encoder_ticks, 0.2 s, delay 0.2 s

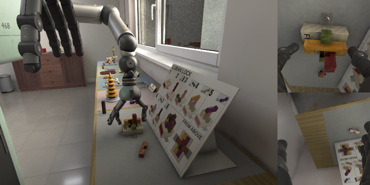R joints 157 62 -129 138 -84 35 68, 352 -301 369, 1 1 -100, 0 100 1, 126, tips 0 -75 145, 23 74 147, 0 74 147, -23 74 147. L joints 89 23 -117 100 -51 -3 -7, 484 39 54, 1 -21 -98, 99 13 -1, 85, tips 0 52 145, 23 -93 137, 0 -51 147, -23 -92 137. Torso joints 722. Base. Camera 471 -603 396, 7 94 -33, 100 -8 -3
3831,2749,579,3622,1093,2442,2826,126,0,-75,145,23,74,147,0,74,147,-23,74,147,3063,2305,717,3183,1466,2013,1968,85,0,52,145,23,-93,137,0,-51,147,-23,-92,137,722,0,0,2048

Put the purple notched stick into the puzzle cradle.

3831,2749,579,3623,1093,2442,2826,126,0,-75,145,23,74,147,0,74,147,-23,74,147,3088,2329,736,3216,1435,2023,2014,86,0,52,145,23,-99,132,0,-51,147,-23,-98,132,722,0,0,2048
